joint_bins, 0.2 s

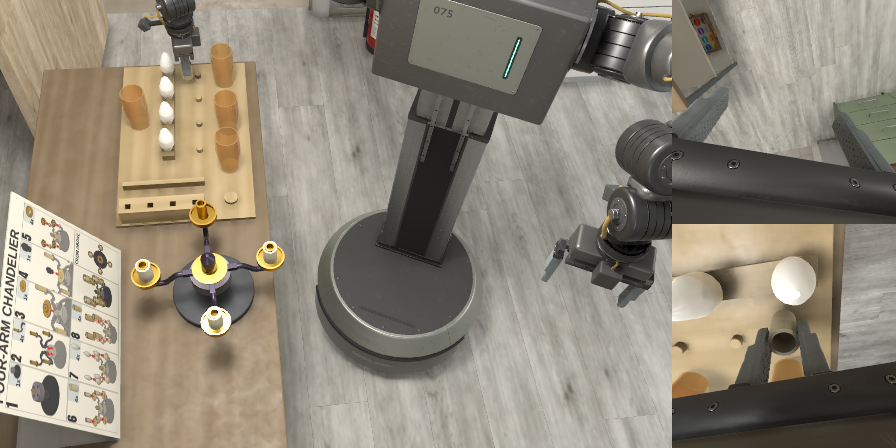R joints 99 128 -133 92 -55 -7 -68, 11 -687 65, 0 0 -100, -85 -53 0, 28. L joints 133 34 -123 105 -75 32 155, 506 291 444, 0 0 -100, 0 100 0, 110. Torso joints 896. Base. Camera 1109 33 1369, -52 -13 -85, -34 94 6

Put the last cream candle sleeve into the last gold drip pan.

120 129 137 134 124 130 131 51 128 128 128 128 128 128 128 255 128 128 128 128
